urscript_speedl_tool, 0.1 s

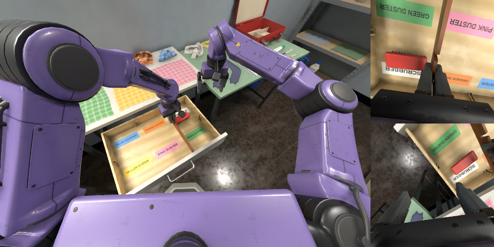R 114 401 437, 0 100 0, -100 0 -8, 94. L -72 549 367, 0 100 0, -85 0 -53, 10. Base. Camera 651, 0 85 53, 100 0 0

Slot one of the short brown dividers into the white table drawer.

speedl(in_tool([0.000, 0.000, 0.000, 0.00, 0.00, 0.00]), a=5) # right
rq_move(1) # right
speedl(in_tool([0.000, 0.000, 0.033, 0.00, 0.00, 0.00]), a=5) # left
rq_move(255) # left
set_base([0.000, 0.000, 0.00])
